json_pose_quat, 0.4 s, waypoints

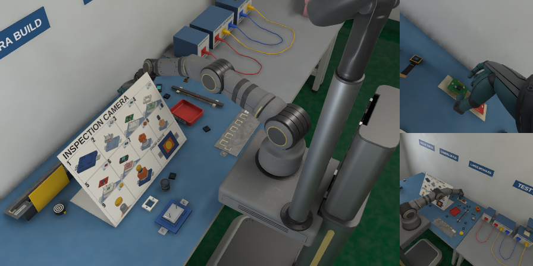R 707 -50 33, 0 17 -99, 100 1 0, 30, tips 13 11 92, 13 69 93, 6 37 62. Base. Camera -107 758 1092, 34 -57 -75, -86 -52 0
{"arm": {"position": [0.707, -0.050, 0.033], "rotation": [0.062, -0.700, -0.709, -0.060], "gripper": 0.030, "thumb": [0.013, 0.011, 0.092], "index": [0.013, 0.069, 0.093], "middle": [0.006, 0.037, 0.062]}, "base": [0.000, 0.000, 0.000]}

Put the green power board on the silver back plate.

{"arm": {"position": [0.708, -0.047, 0.011], "rotation": [0.066, -0.700, -0.708, -0.065], "gripper": 0.028, "thumb": [0.013, 0.010, 0.092], "index": [0.013, 0.069, 0.092], "middle": [0.005, 0.037, 0.063]}}
